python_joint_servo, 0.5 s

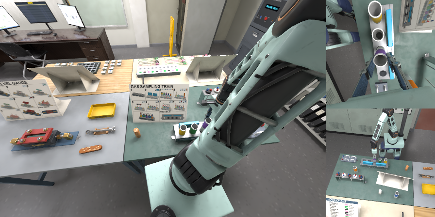R joints 68 14 21 134 -8 34 -131, 249 -250 189, 0 1 -100, 100 0 0, 42. Torso joints 445. Base. Head -16 52. Camera -8 114 754, 59 -17 -79, -28 -96 0
arm.servo_j([1.194, 0.240, 0.365, 2.333, -0.142, 0.599, -2.289])
arm.gripper.move(0.042)
torso.move(0.445)
base.move(0.000, 0.000, 0.000)
head.move(-0.280, 0.906)

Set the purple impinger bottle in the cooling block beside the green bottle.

arm.servo_j([1.184, 0.263, 0.356, 2.341, -0.159, 0.570, -2.274])
arm.gripper.move(0.028)
head.move(-0.280, 0.905)
